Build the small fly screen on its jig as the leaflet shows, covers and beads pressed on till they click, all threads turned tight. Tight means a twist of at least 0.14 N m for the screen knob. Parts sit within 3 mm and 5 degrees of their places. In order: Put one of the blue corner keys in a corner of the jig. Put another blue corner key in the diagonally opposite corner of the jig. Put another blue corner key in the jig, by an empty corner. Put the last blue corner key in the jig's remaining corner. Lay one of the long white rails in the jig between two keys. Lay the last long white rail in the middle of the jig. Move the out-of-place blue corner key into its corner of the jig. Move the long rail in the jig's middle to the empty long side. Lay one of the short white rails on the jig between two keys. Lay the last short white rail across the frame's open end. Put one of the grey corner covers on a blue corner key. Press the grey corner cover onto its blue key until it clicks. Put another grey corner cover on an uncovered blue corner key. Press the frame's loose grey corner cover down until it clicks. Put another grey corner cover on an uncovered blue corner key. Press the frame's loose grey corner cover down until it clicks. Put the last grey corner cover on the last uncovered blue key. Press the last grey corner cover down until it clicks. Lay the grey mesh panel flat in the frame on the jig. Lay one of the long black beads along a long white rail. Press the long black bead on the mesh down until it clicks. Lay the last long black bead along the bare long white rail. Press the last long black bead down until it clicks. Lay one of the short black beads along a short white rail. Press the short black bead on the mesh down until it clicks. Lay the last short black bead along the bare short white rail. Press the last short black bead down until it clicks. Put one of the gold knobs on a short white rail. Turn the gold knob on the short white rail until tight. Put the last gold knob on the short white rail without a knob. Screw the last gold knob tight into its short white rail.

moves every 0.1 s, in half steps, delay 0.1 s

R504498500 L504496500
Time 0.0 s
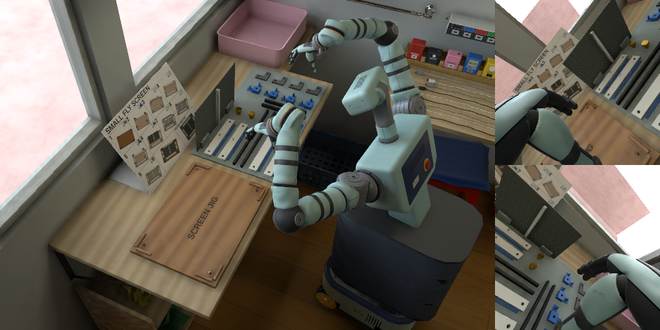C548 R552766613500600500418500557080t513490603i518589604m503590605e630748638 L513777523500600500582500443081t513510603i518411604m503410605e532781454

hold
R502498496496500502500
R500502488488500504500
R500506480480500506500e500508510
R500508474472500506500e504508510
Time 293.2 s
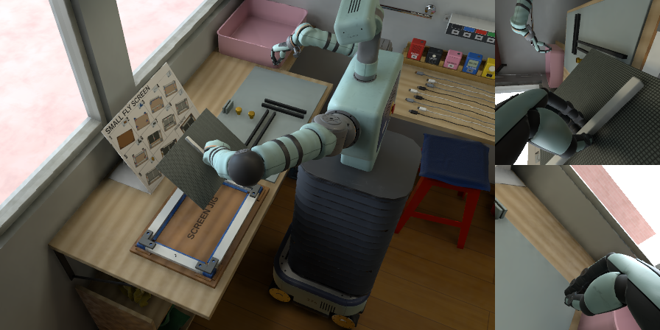C548 R532811679490599504410490541000t513537604i518544605m504541605e629786659 L465800532444578527457501410007t513470604i519452605m504451605e501720447

L486500396482500466500
L486506398482500464500
L486518400482500464500
L488542414482500466500
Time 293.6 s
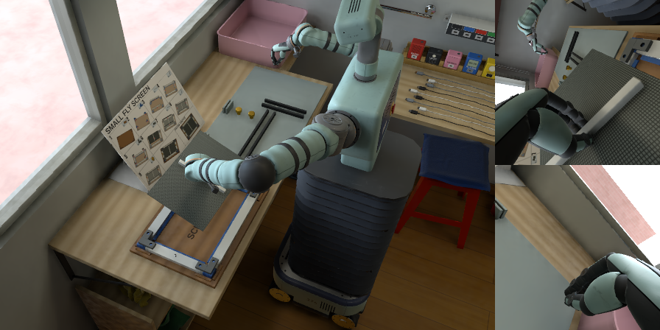C548 R532811679490599504410489541000t513537604i518544605m504541605e629786659 L463802507470594515457501410007t513470604i519452605m504451605e507718441

L490568434482500466500
L492580460484500468500
L494578484486500472500
L498566496488500480500
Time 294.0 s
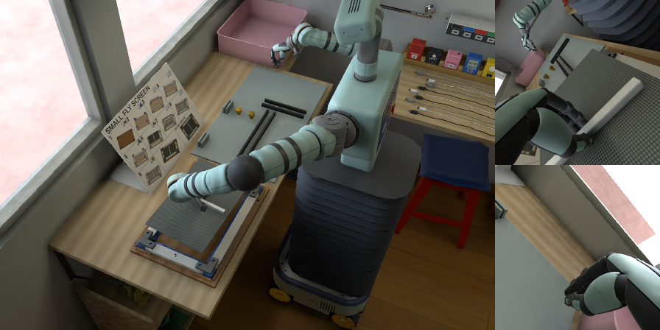C548 R532811679490599504410490541000t513537604i518544605m504541605e629786659 L462815495491599506457501410007t513470604i519452605m504451605e500723447

L502550498
L504528498
R504496498 L504508500
Lt503481492m500506497
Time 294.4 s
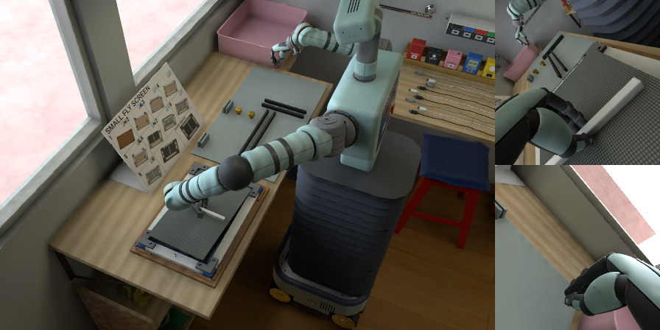C548 R532811679490599504410490541000t513537604i518544605m504541605e629785659 L461827495501600500457501410007t513470604i519452605m504451605e494731453

hold
hold
hold
hold
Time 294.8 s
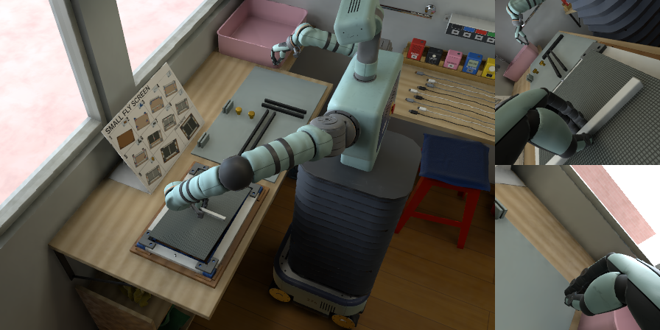C548 R532811679490599504410490541000t513537604i518544605m504541605e629786658 L461827495500600500457500410007t513470604i519452605m503451605e494731453

R504498500
hold
hold
hold
L504496500504496500500
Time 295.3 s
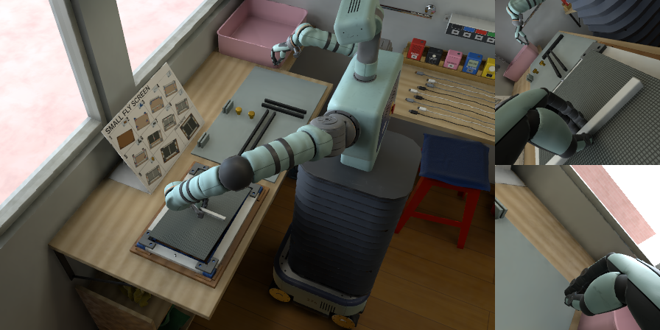C548 R532811679490599504410489541000t513537604i518544605m504541605e629786658 L461827495500600500457500410007t513470604i519452605m503451605e494731453

L506492502506494500500
L506492500504496500500
L504496500502498500500
hold
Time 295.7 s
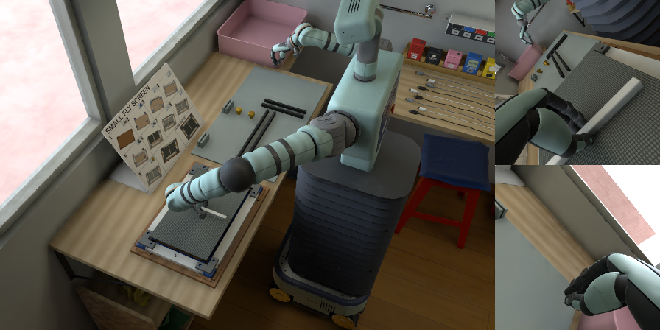C548 R532811679490599504410490541000t513537604i518544605m504541605e629786658 L462826495500600503460503409007t513470604i519452605m503451605e495731451

hold
hold
L502500500
L502502498500500502500
L500504498500500504500
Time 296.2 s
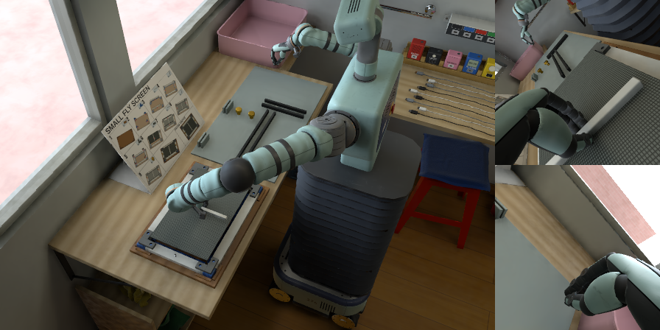C548 R532811679490599504410490541000t513537604i518544605m504541605e629786658 L462827495500600503460503408007t513470604i519452605m503451605e495731452

L500504498498502504500
L500504500498502504500
L502504500500500504500
L502504500
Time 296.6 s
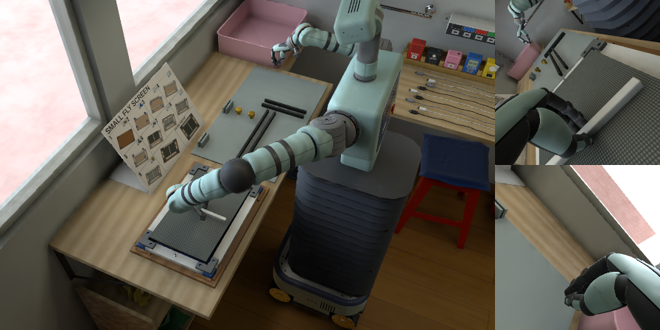C548 R532811679490599504410490541000t513537604i518544605m504541605e629786658 L462828495498600502459501409007t513470604i519452605m503451605e495732452

L502504498
L502504498
L502504500
L504502502
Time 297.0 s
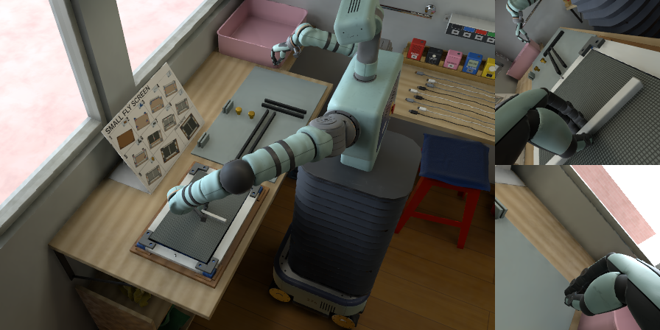C548 R532811679490599504410490541000t513537604i518544605m504541605e629786658 L462830495497600503459501409007t513470604i519452605m503451605e495733452

L506498502
L508496502
L508498502
L504500502498500500500
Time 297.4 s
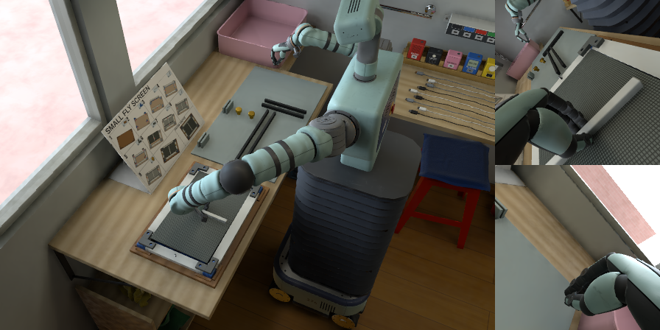C548 R532811679490599504410490541000t513537604i518544605m504541605e629786658 L462831495497600503459501409007t513470604i519452605m503451605e495733452

L502500502498500498500
L500500502498500496500
L500502502
L502502500500500498500
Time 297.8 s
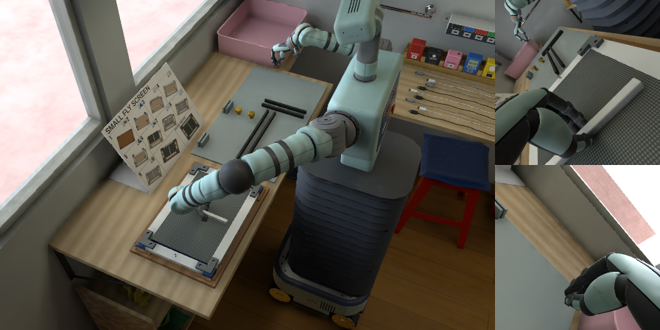C548 R532811679490599504410490541000t513537604i518544605m504541605e629786658 L462831495498600501459501409007t513471604i519452605m503451605e494734453

L502500500502500498500t504480492
L502500500504500498500
L502502500
L502502500
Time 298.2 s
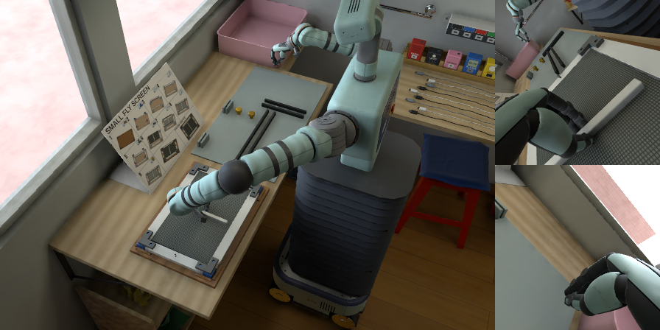C548 R532811679490599504410490541000t513537604i518544605m504541605e629786658 L462832495500600503460503409007t514471604i519452605m503451604e494735453

L500502500
L500502498
L502502498
L502500498
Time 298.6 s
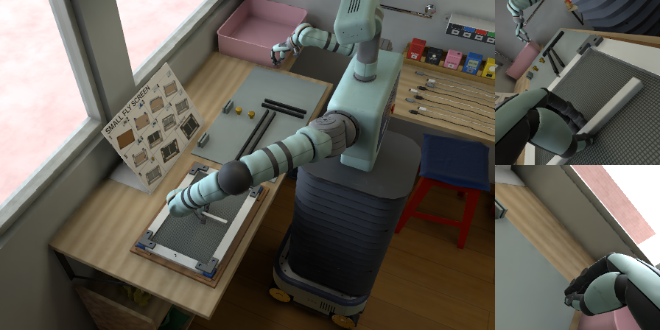C548 R532811679490599504410490541000t513537604i518544605m504541605e629786658 L462834495500600503459503409007t514471604i519452605m503451604e494736453

hold
hold
R492496478 Lt502485494i498511495m500504498
R480496456 Lt501495499i499504499m500501500
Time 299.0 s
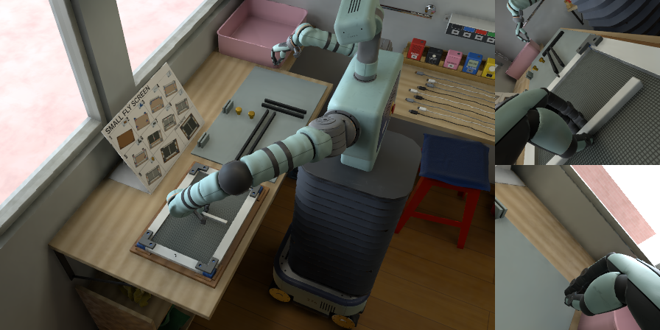C548 R532811679490599504410490542000t513537604i518544605m504541605e629786658 L462834495500600503459503409007t514471604i518452605m503451604e494737453

R470496434 Lt500501500i500499500m500499500
R466498420 Li501499500m500499500
R462496414e452536480 Lt501502500i501498500m500498500
R462496416 Lt500502500i501498500m500498500
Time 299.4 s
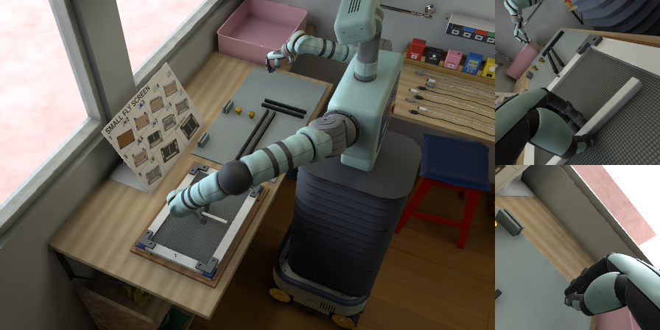C548 R525811664490599505410489542000t513537604i518544605m504541605e623790657 L462834495500600503459503409010t513472604i518450606m503450605e494737453

R468496426 L502492498t500506500i500493500m500494500
R474496438 L502482500t500507500m500495500
R480496452 L502470500t499504500
R488498466 L504462504500498500500i499499500
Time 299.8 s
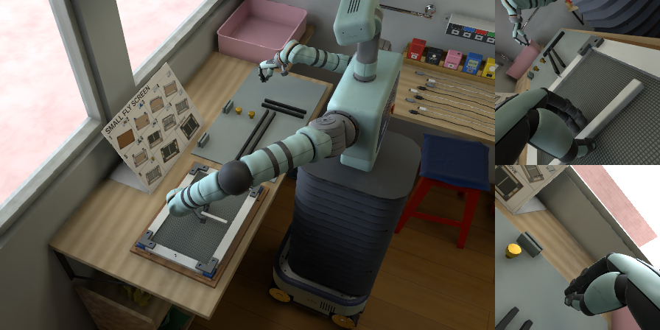C548 R518811649491599505410489542000t513537604i518544605m504541605e612796652 L462832495500600503460503409021t513478604i519444606m503444605e494735453

R496498482 L514462526500490500500
L524468550500480500500m500499500
L530480564500472500500t500495499i500504499m500501500
R502498502 L532488572500466500500t500499501i500501500
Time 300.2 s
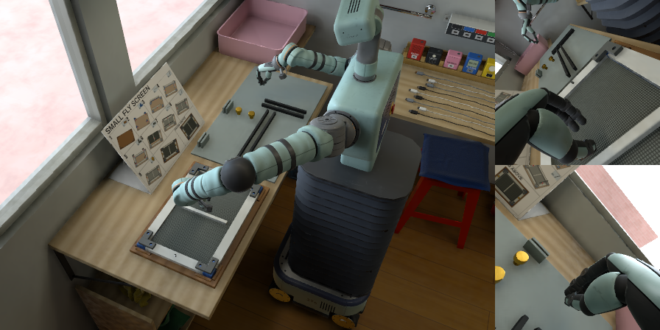C548 R516811645490599504410489541000t513537604i518544605m504541605e609798650 L465825502500600503470502405022t513478604i518444606m503443605e496730451

L534494576500464498500t501495499i500504499
L534496576500464498500t501489497i500507498m500504499
L534496576500464500500t500501500i500499500m500500501
L534494574500462500500i500496501m500499501
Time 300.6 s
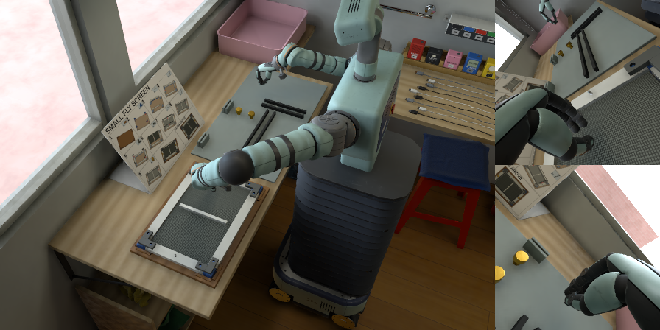C548 R516811645490599504410490541000t513537604i518544605m504541605e609798651 L472825519500600502496502400010t513471603i518450604m503446604e494726454

L532494574500462500500
L532496574500464500500
L534496574500464500500
L532496574500464502500
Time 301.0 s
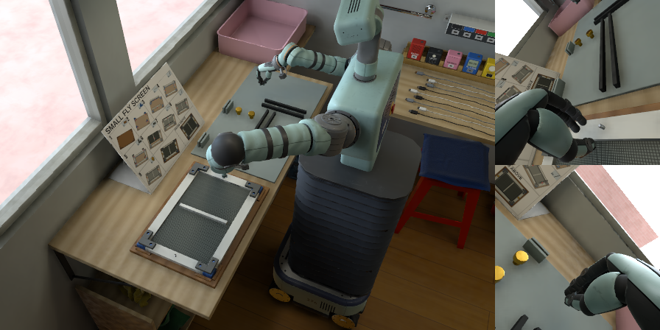C548 R516811645490599504410490541000t513537604i518544605m504541605e609798651 L479824535500600502525502403019t513476604i518445605m503444606e489723466

L532496574500464502500
L532494574500464500500
L534496574500464500500
L534496574500464500500
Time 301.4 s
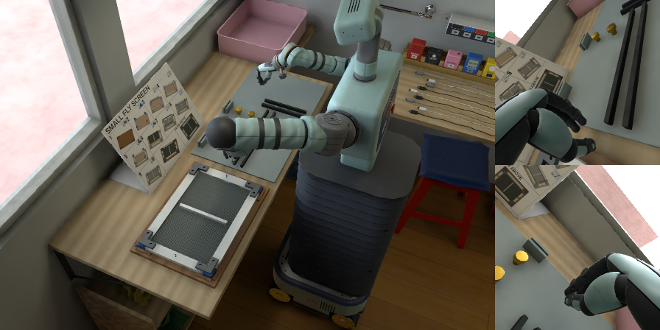C548 R516811645490599504410490541000t513537604i518544605m504541605e609798651 L486824552500600501551501414020t513477604i518445605m503444606e484724482

L532496572500464500500
L532496572500464500500e502518594
L532498574500464500500e510516602
L532498574500464502500
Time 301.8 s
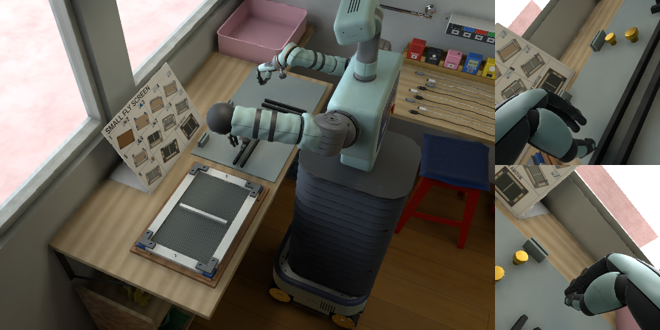C548 R516811645490599504410490541000t513537604i518544605m504541605e609798651 L492824566500600501570500429020t513477604i518445605m503444606e483728502

L532502570500464502500
L528506562500468500500
L520516542500480500500
L512522522500490500500
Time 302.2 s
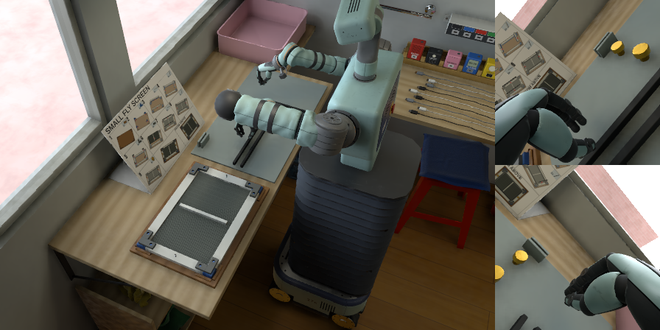C548 R516811646490599504410490542000t513537604i518544605m504541605e609798651 L499825583500600500587500451020t513477604i518445605m503444606e488734522

L506514506
Le504500508
hold
hold
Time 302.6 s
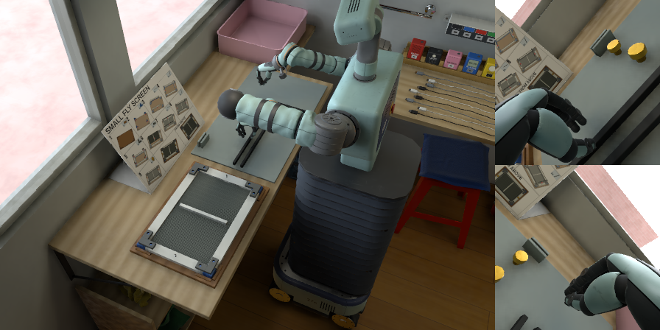C548 R516811645490599504410490541000t513537604i518544605m504541605e609798651 L500828585500600500589500454020t513477604i518445605m503444606e490737526

L500518500
L500536502502502500500
L500536500
L500528498
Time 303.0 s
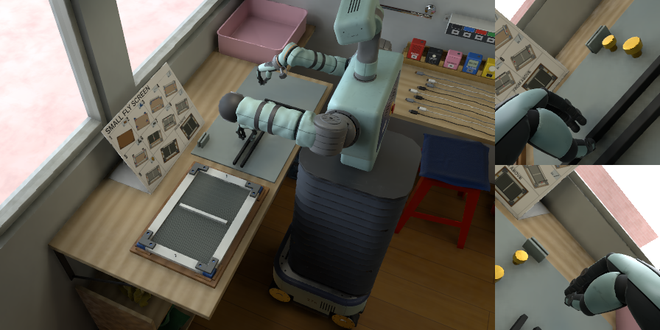C548 R516811646490599504410490541000t513537604i518544605m504541605e609798651 L500834586500600500588500453020t513477604i518445605m503444606e490740527

L502514496
hold
hold
hold
hold
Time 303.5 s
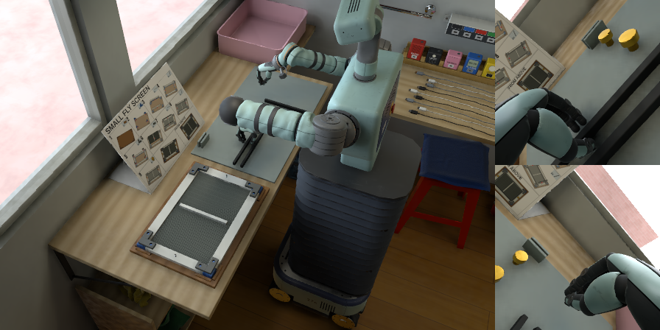C548 R516811646490599504410490541000t513537604i518544605m504541605e609798651 L500837586500600501588500453020t513477604i518445605m503444606e491744527

L500498498
L500498496
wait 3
Lt500495500i500505500m500506500
hold
Li500506500m500506500
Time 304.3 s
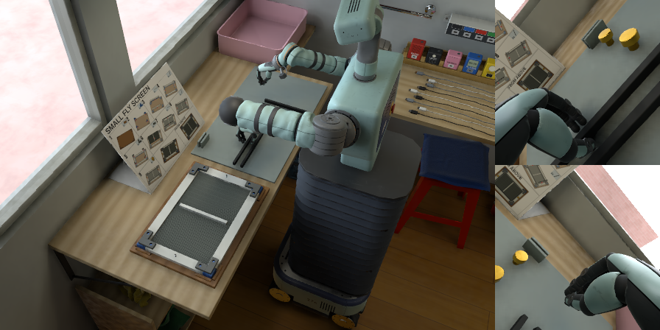C548 R516811646490599504410490541000t513537604i518544605m504541605e609798651 L500837586500600501588500453020t513477604i518445605m503445606e490744527

Lt500496501i500506500m500506500
Lt500497501i500506500m500506500
Lt500499500m500506500
Lt500495498i500503498m500502498
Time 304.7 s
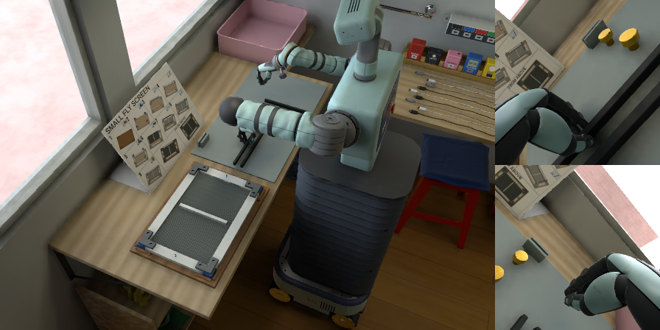C548 R516811646490599504410490541000t513537604i518544605m504541605e609798651 L500837586500600501588500453007t513472605i518452606m503453606e490744527

Lt501489496i499506497m501503497
Lt502483494i499509496m501504497
hold
L502482498t501484494
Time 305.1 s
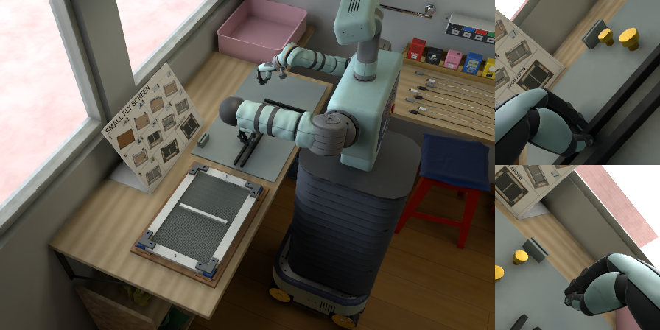C548 R516811646490599504410490541000t513537604i518544605m504541605e609798651 L500837586500600501588500453006t513471605i518453605m504453605e490744527

L502458496m500506497
L498438480i499510496e490446484
L492428452t501485495e484432462
L488438424502498500500
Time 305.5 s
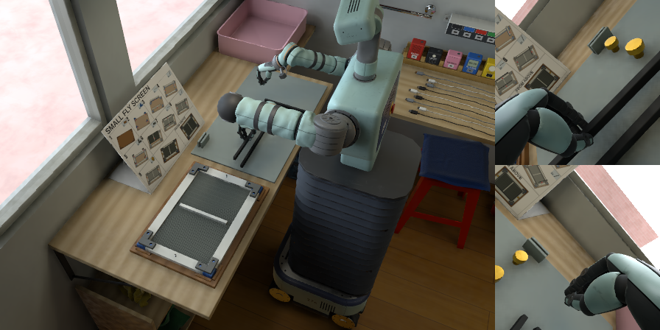C548 R516811646490599504410490541000t513537604i518544605m504541605e609798651 L500829584500600501588500453005t513470604i517452605m503453605e489737525

L484462404
L484484394e474492394
L484494390e479508382
L482498390500500500500e489502380
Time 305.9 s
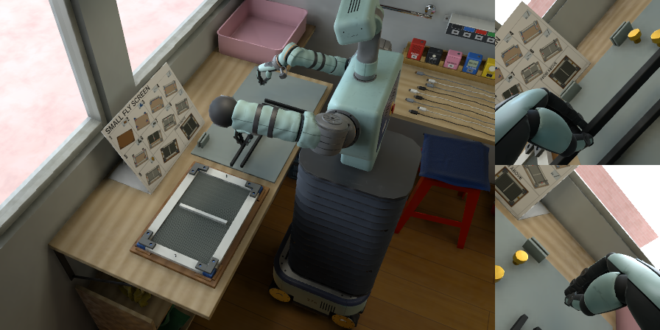C548 R516811645490599504410489541000t513537604i518544605m504541605e609798651 L497820565500600502588501453005t513470604i517453605m503453605e484730506

L482498390502500498500e503504370
L484496392e515502360
R502496498 L484496390e529494368
L484498392500500500500e539480380
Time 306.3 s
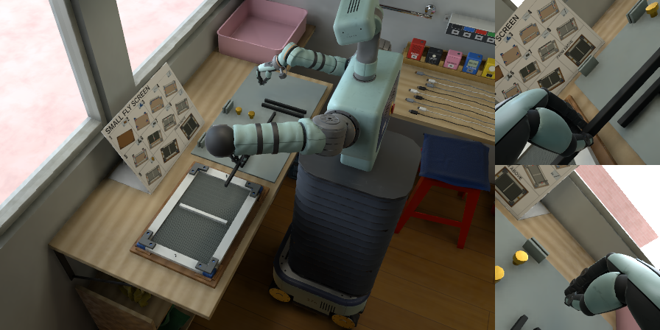C548 R516811645490599504410490541000t513537604i518544605m504541605e609798651 L493820544501600503588501453005t513470604i517453605m503453605e484731478

L484498394e555484378
L484496394502500500500e573488378
L484496392e585484386
L484496392e592480402
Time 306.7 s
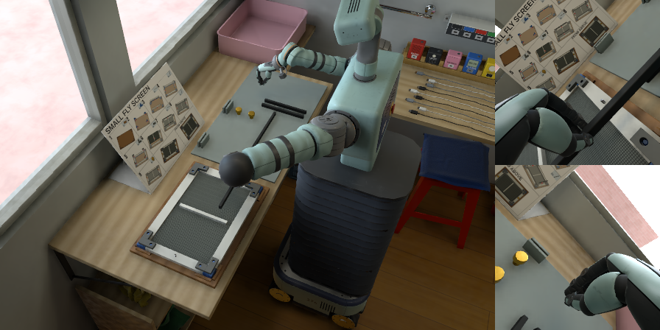C548 R516811645490599504410489541000t513537604i518544605m504541605e609798651 L489820521501600504588501453005t513470604i517452605m503453605e497727450

L482496392e594478418
L482498392m500505498e590478436
L482500394502500498500
L484506404
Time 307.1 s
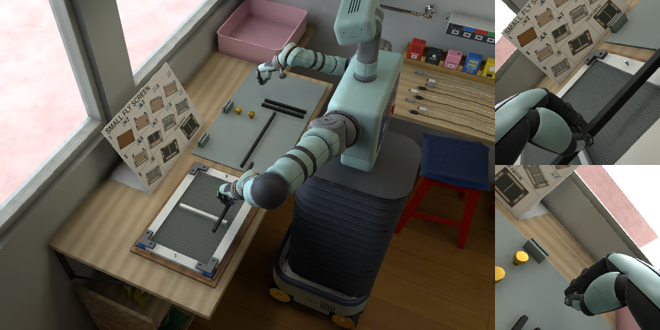C548 R516811645490599504410489541000t513537604i518544605m504541605e609798651 L485820497501600504588501453005t513470604i517452605m503453605e517723431

L488514420
L492522444
L496530470
L500526490
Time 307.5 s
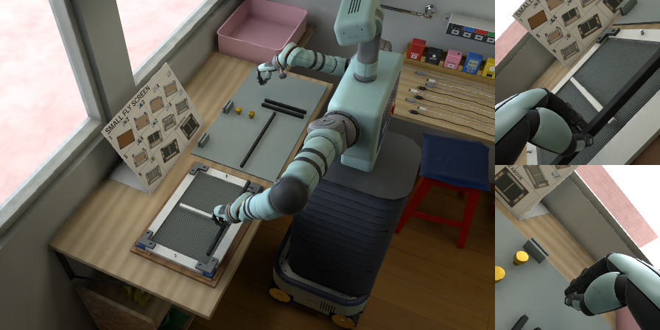C548 R516811645490599504410489541000t513537604i518544605m504541605e608798651 L481823476502600505588501453005t513470604i517452605m503453605e526721427

hold
hold
L504496500
hold
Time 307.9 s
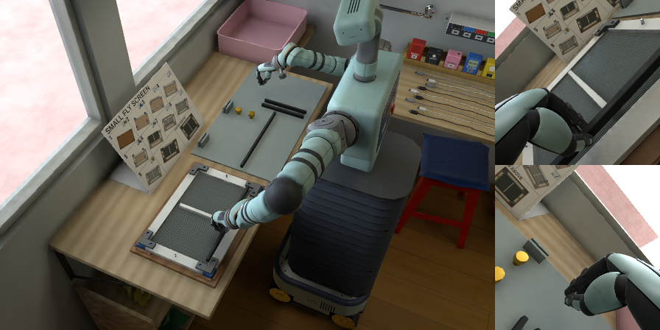C548 R516811645490599504410490541000t513537604i518544605m504541605e608798651 L481827475502600505588500453005t513470604i517452605m503453605e523722428

Lt500485494
L500498502504502502500
L498496502506504506500
L500496500506504506500
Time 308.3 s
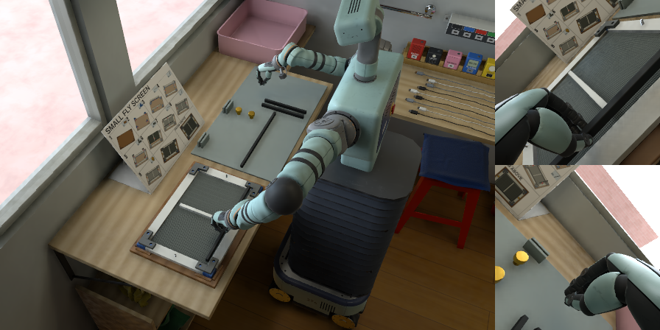C548 R516811645490599504410490541000t513537604i518544605m504541605e608798651 L481827475502600506588502452005t512470604i517452605m503453605e523722428

L502496500504504502500
hold
hold
hold
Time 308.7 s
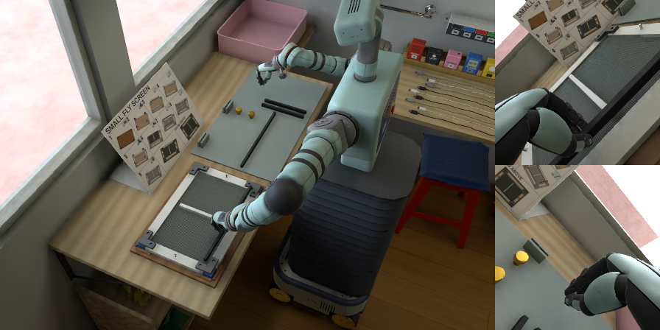C548 R516811645490599504410489541000t513537604i518544605m504541605e608798651 L481827475500600509586505450005t512470604i517452605m503453605e523722428

hold
L502496502
L504496504
hold
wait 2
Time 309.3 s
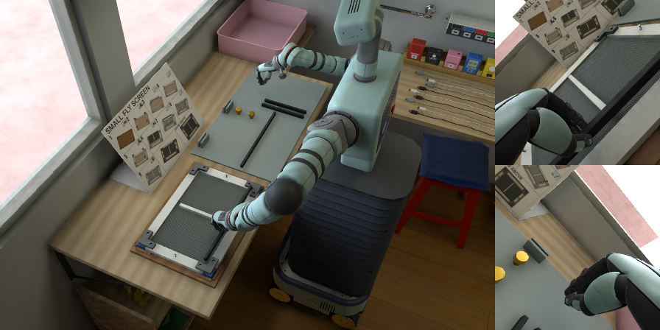C548 R516811645490599504410490541000t513537604i518544605m504541605e608798651 L481827475500600509586505450005t512470604i517452605m503453605e523723428

L502498500
L502502500502498500500
L502506500502496500500
L502506500
L502506500502498502500
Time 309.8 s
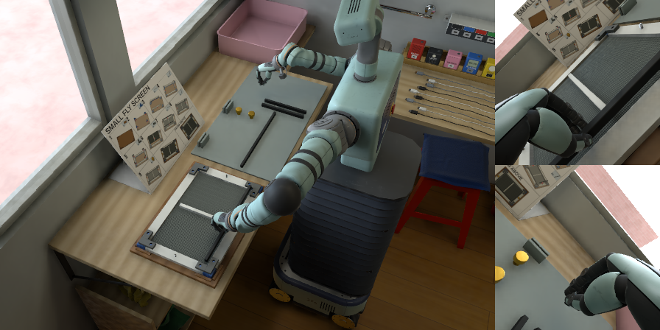C548 R516811645490599504410490541000t513537604i518544605m504541605e608798651 L481829475500600510587505452005t512470604i517452605m503453605e522723428

L502506502
L502502502500500500500
L500498502
L500500500
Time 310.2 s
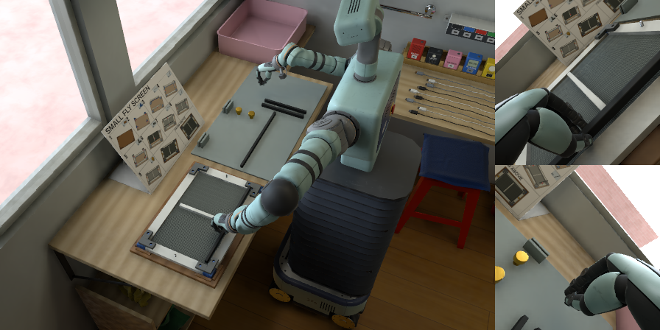C548 R516811645490599504410490541000t513537604i518544605m504541605e608798651 L481830475499599511588506452005t512470604i517453605m503453605e521724428

L500504500502500500500
L500504498
L500500494
hold
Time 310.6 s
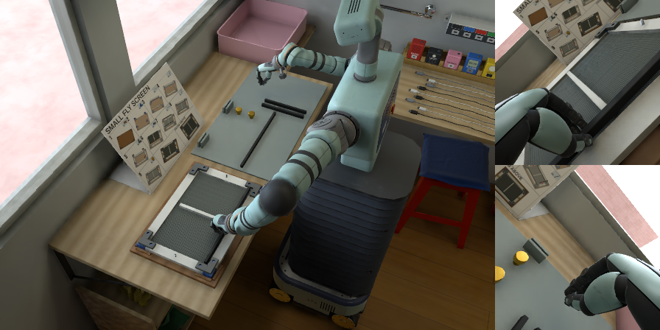C548 R516811645490599504410490541000t513537604i518544605m504541605e608798651 L480831475499599511588506452005t512470604i517453605m503453605e520725429

L502500498498500500500
hold
L504500500498500502500
L504500500498500502500
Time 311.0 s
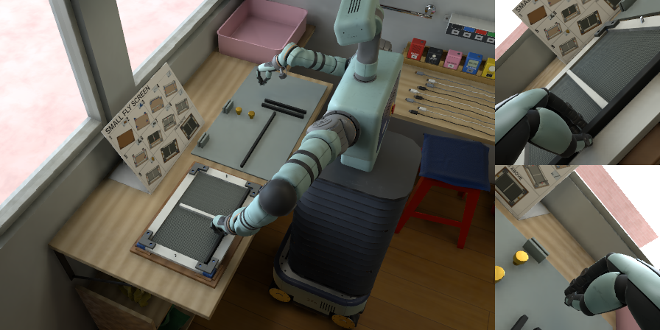C548 R516811645490599504410490541000t513537604i518544605m504541605e608798651 L480832475499599511587506452005t512470604i517452605m503453605e520725429

L506498500
L506498500
L506498500
hold
